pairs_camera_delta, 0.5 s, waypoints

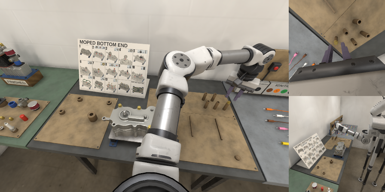R 431 3 649, 0 71 71, -79 -43 43, 27. Base. Camera 1388, 0 -70 -71

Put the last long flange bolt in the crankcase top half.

position x=+4 y=+21 z=+20 rotation rx=-0.1 ry=+0.6 rz=+0.5 | base forward=+0 left=+0 turn_left=+0.0
